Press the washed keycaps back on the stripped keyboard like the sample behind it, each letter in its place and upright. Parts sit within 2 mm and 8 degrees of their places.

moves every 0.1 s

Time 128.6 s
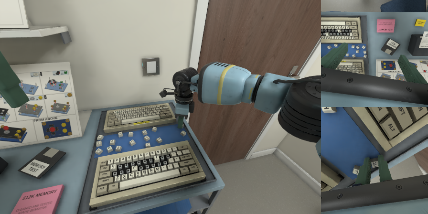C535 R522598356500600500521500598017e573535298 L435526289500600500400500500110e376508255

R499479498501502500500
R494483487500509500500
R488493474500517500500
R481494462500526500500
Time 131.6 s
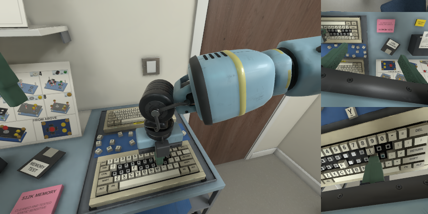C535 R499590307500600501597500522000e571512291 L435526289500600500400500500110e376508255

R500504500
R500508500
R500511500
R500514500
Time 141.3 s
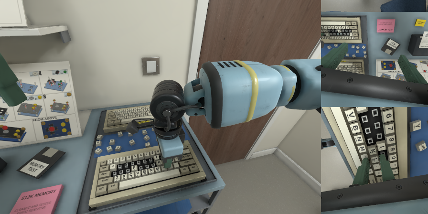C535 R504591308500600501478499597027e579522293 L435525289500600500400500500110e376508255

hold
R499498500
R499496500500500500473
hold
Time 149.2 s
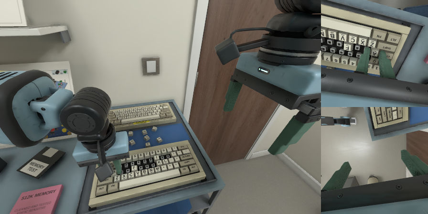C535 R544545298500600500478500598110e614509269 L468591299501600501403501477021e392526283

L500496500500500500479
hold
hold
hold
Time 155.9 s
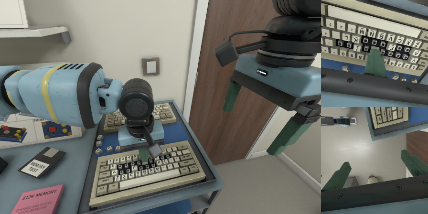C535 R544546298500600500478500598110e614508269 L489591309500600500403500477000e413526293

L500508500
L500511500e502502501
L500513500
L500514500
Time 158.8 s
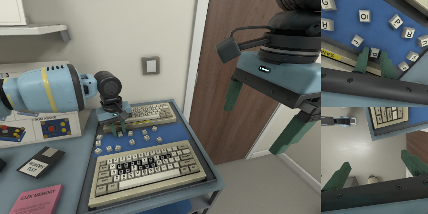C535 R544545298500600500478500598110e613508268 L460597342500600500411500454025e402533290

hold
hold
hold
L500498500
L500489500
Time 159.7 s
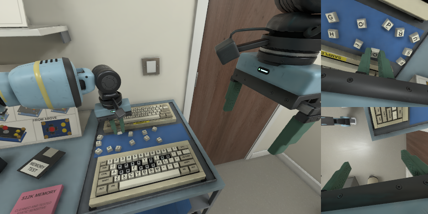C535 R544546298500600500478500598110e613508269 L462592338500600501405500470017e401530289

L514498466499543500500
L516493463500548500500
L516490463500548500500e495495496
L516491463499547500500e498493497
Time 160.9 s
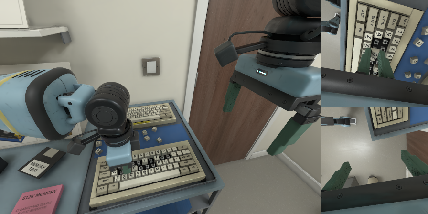C535 R544546298500600500478500598110e614508269 L477590301500600500477500597017e400530289

hold
hold
hold
L499503500
L499505499
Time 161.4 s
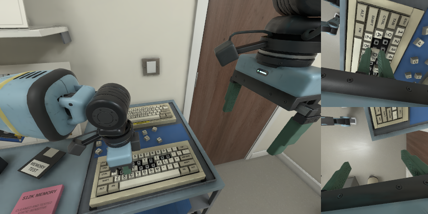C535 R544546298500600500478500598110e614508269 L477591301500600500477500597017e400530289

L500505499499500499500
L500503500499500499510
L500502500500500500504
hold
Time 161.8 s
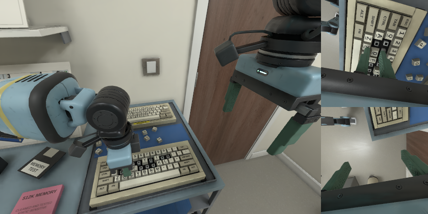C535 R544546298500600500478500598110e614508269 L477592301501600500477500597021e400531289

L500500500
hold
L500498500
L500496500500500500479
hold
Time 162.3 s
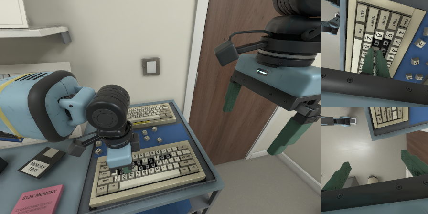C535 R544546298500600500478500598110e614508269 L477591301501600500477500597000e400531289

hold
hold
hold
L500504500
L500508500
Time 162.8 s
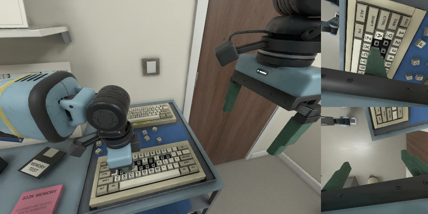C535 R544546298500600500478500598110e614508269 L477591301501600500477500597000e400531289

L500510500
L500514500
L500514500
hold
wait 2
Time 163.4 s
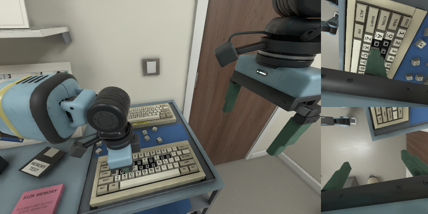C535 R544546298500600500478500598110e614509269 L477592302501600501477499597000e400532290

L500503500
L500495502499500500525
L499491511500496500500
L498491521500491500500
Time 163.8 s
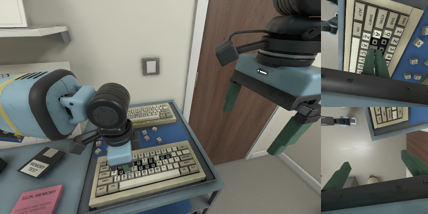C535 R544546298500600500478500598110e614508269 L477590303501600500475500597012e400531289

L497496533500485500500e504497501
L496501543500482500500e507498503
L495506546500480500500
L495511544500481500500
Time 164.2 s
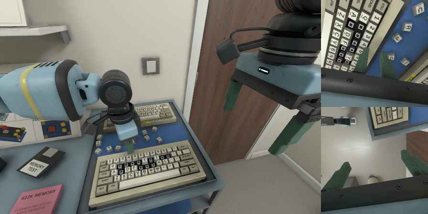C535 R544545298500600500478500598110e613508269 L475589320501600500451501587025e403531290

L496511534500485500500
L498507522501490500500
L499503512501495500500
L500502505500498500500
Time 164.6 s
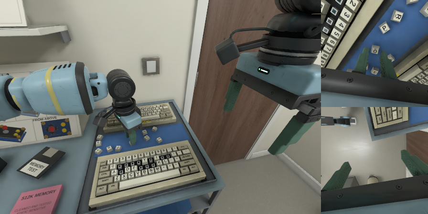C535 R544545298500600500478500598110e613508269 L474593331501600500437501578025e406534292

L500501502
hold
hold
hold
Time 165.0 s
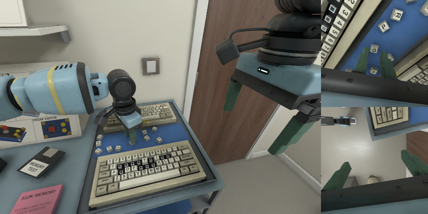C535 R544546298500600500478500598110e613508269 L474593331501600500437501578025e407534292

L500506500
L500511500
L500512499
L501510500
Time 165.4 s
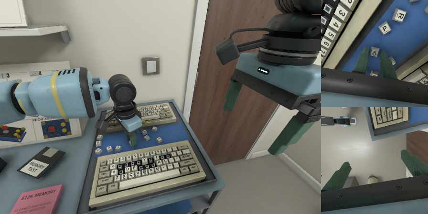C535 R544546298500600500478500598110e613508269 L474597331501600500437501578025e407536293

L500506500
L500503500500500500485
hold
hold
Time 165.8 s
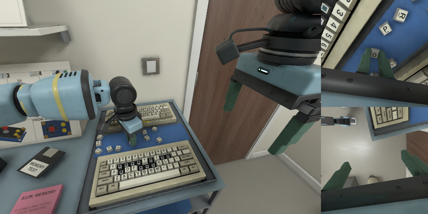C535 R544546298500600500478500598110e613508269 L474598331501600500437501578017e407537293

hold
L500498500
L500488500e502489499
L502479499500498500500e502485498
L510478493501488500500
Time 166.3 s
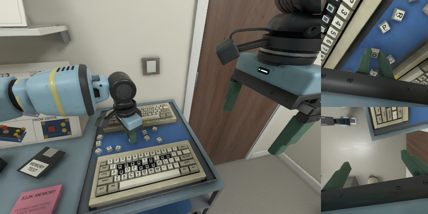C535 R544546298500600500478500598110e614508269 L474594331501600500436501577017e407533292

L520484486500477501500
L531488480500467501500e521481502
L538492475500460500500e525478502
L539495474500456500500e528484503
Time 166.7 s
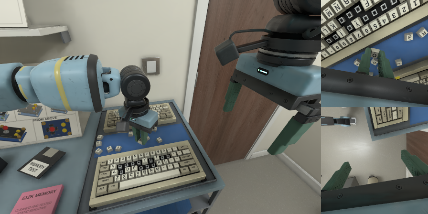C535 R544546298500600500478500598110e613508269 L487588323500600500408500540017e415526293

L539498473500455499500e529488503
L533501477500461499500e526490502
L525504483500471499500e520493501
L515506490499483500500
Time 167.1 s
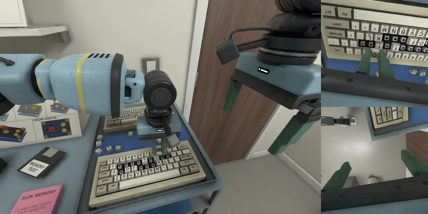C535 R544545298500600500478500598110e613508269 L501588313500600500401500484017e426521294

L506504496499492500500
L502501499
hold
hold
hold
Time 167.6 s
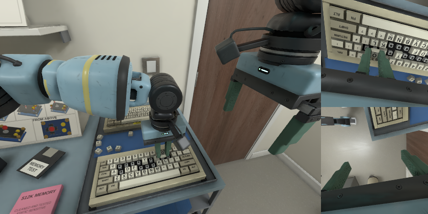C535 R544545298500600500478500598110e613508269 L503589312500600500403500477017e428521294

L499503500
L499506500
L500506500
L500503500501500500510
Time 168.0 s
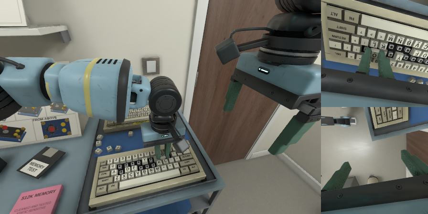C535 R544545298500600500478500598110e613508269 L503591311500600500403500477017e428522295

L500501500501500500504
hold
hold
hold
L500498500
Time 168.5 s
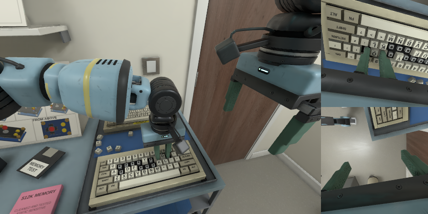C535 R544545298500600500478500598110e613508269 L503591311500600500403500477021e428522295

L500496500500500500479
hold
hold
hold
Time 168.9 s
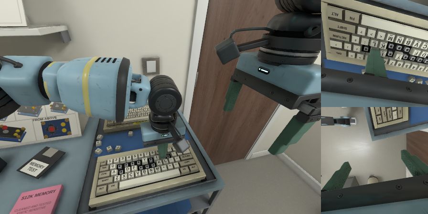C535 R544545298500600500478500598110e613508269 L503590311500600500403500477000e428522294

hold
L500504500
L500508500
L500511500
L500514500
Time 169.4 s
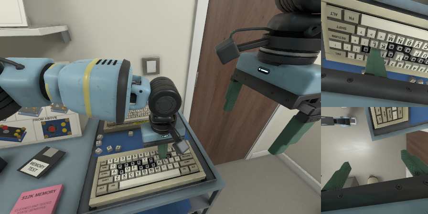C535 R544545298500600500478500598110e614508269 L503591312501600501403501477000e428522295

L500515500
hold
hold
L500504500
L500495501499502500525
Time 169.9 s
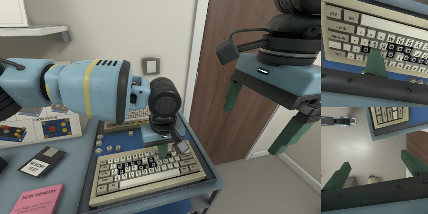C535 R544546298500600500478500598110e614508269 L503591312500600501403501477000e428523295

L499491508499512500500
L498491516500524500500
L498496523500536500500e500523507
Re501500500 L497499529500544500500e500540510
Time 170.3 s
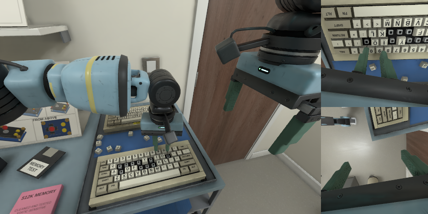C535 R544545298500600501478499598110e613508269 L502588318500600500401500511025e428527296

L496505531500547500500e502537508
L495509531500547500500e504523504
L497510526501541500500e506511502
L498509519501531500500
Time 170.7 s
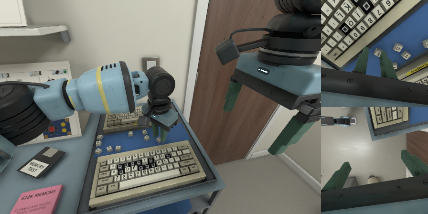C535 R544546298500600500478500598110e613508269 L500591331501600500429501570025e429539299

L499506512501520500500
L499503506500510500500
L500501502
hold
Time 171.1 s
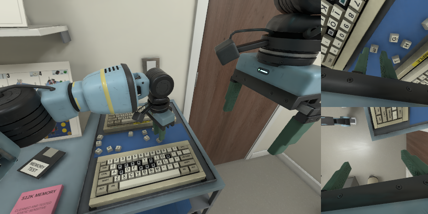C535 R544546298500600500478500598110e613508269 L500593334501600500443501582025e431540299

hold
L500506500
L500511500
L500512500
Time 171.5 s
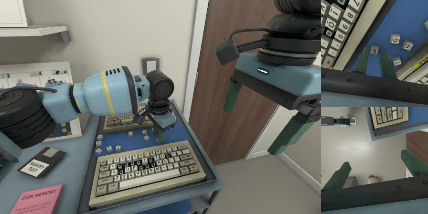C535 R544546298500600500478500598110e613508269 L500596334501600500443501582025e430542299

L500510500
L500506500
L500503500500500500485
hold
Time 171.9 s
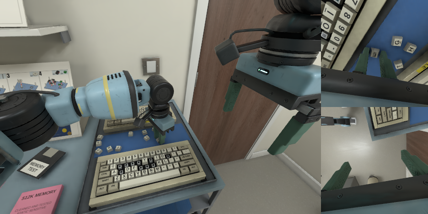C535 R544546298500600500478500598110e613508269 L500598334501600500443501582017e430543299

hold
hold
L500498500
L500489500
L498479498500498500500
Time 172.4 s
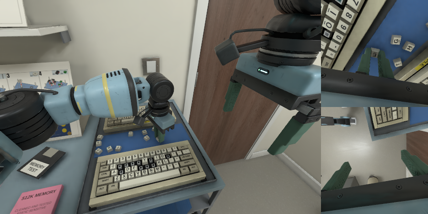C535 R544546298500600500478500598110e613508269 L500595334501600500443501582017e430542299

L491478489500488500500
L482483479500476500500e474486495
L474489471500465500500e464487492
L469492465500457500500e461490490
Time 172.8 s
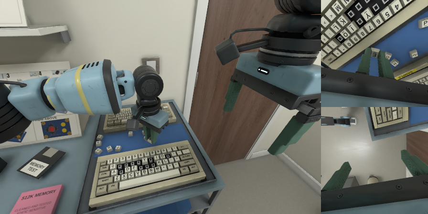C535 R544546298500600500478500598110e614509269 L491588324501600501415500552017e420537297

L467495462499454500500e458487486
L466499460499453500500e458486483
L469502464499458500500e464492484
L477505473499468500500e474496488
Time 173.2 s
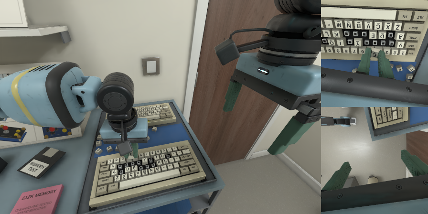C535 R544546298500600500478500598110e614508269 L477588309501600501400501490017e403532291

L486506484499480500500
L494503493499491500500
L498501498499497500500
L500500499500499500500
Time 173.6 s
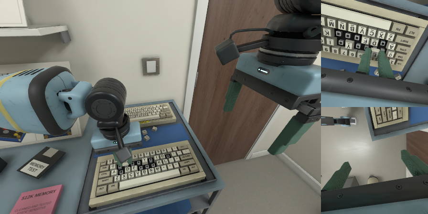C535 R544546298500600500478500598110e613508269 L475589305501600500403501477017e399532288

L500500500
hold
hold
L500503500
L500506500
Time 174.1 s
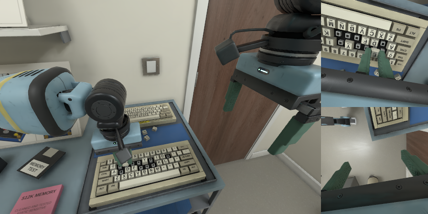C535 R544546298500600500478500598110e613508269 L475590305501600500403501477017e399532288

L500506500
L500503500500500500510
L500501500500500500504
hold
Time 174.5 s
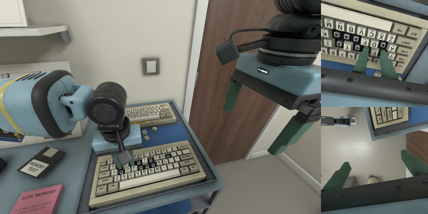C535 R544546298500600500478500598110e613508269 L475591305501600500403501477021e399533288

L500498500
L500496500500500500479
hold
hold
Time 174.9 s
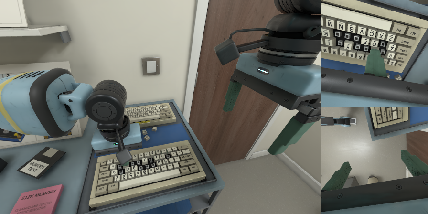C535 R544546298500600500478500598110e613508269 L475590305501600500403501477000e399532288

hold
L500501500
L500504500
L500508500
L500510500
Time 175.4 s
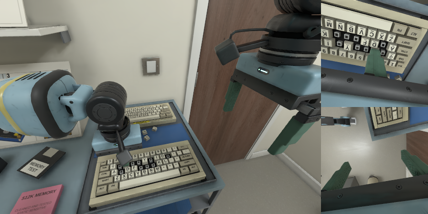C535 R544546298500600500478500598110e613508269 L475591306501600500403501477000e399533289

L500514500
L500514500
hold
hold
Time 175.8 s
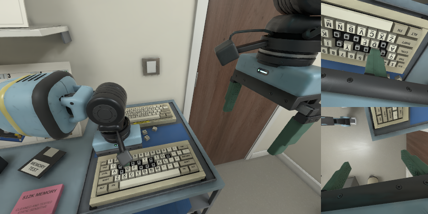C535 R544546298500600500478500598110e614509269 L475592306501600501403501477000e398533289

L500504500
L499495501499502501525
L493491506500512500500
L486491513500524500500
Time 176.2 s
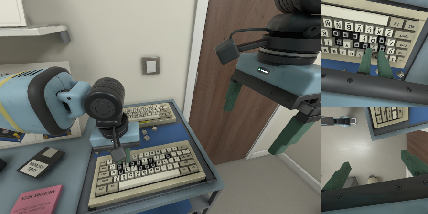C535 R544546298500600500478500598110e613508269 L473589307500600500401500489022e398533288

L479496518500534500500
L475500523500541500500
L473505525500544500500
L474509525500545500500
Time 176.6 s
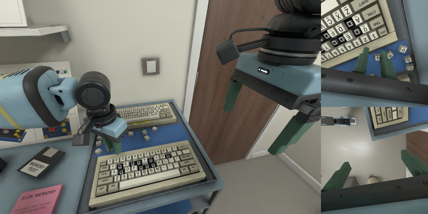C535 R544546298500600500478500598110e614508269 L462590317501600500413501549025e392537285

L476511521500541500500
L482508516500531500500
L489505511501520500500e497501498
L495502506501510500500
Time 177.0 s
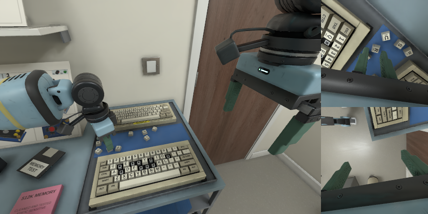C535 R544545298500600500478500598110e614508269 L456593324501600500438501578025e389540283

L498501502500504501500
hold
hold
hold
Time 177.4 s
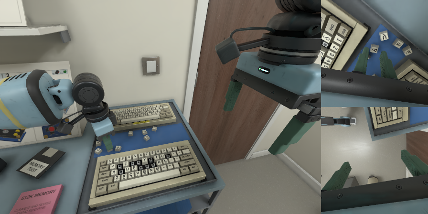C535 R544545298500600500478500598110e613508269 L455593324500600500441500581025e389540284

L500506500
L500511500
L500512499
L500509499
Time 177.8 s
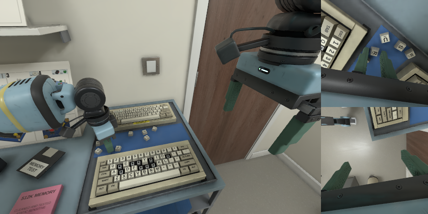C535 R544545298500600500478500598110e613508269 L455597324500600500441500581025e388542284

L500506500
hold
L500501500
L500501500500500500485
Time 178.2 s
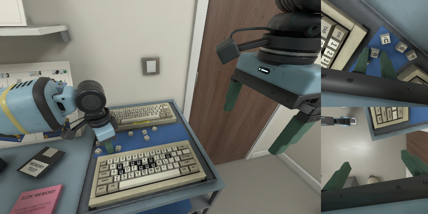C535 R544545298500600500478500598110e613508269 L455598324500600500441500581024e388543284

hold
hold
hold
L500498500
L500488500
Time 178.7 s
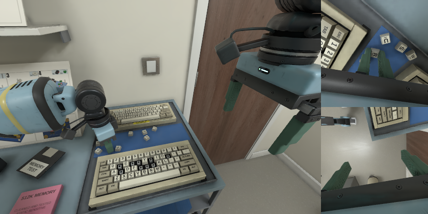C535 R544545298500600500478500598110e613508269 L455598324500600500441500580017e388543284

L501479499500501500500
L509478494500504500500
L518483487500508500500
L528488481500513500500e512491507
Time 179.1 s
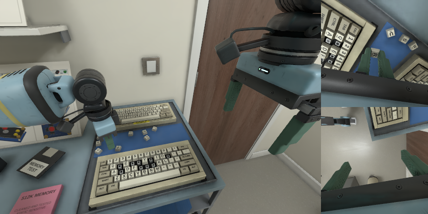C535 R544545298500600500478500598110e614508269 L460589320500600500448500585017e390539285

L535492476500517500500e518490510
L537496474500518500500
L536500475500516499500
L528503480499513499500
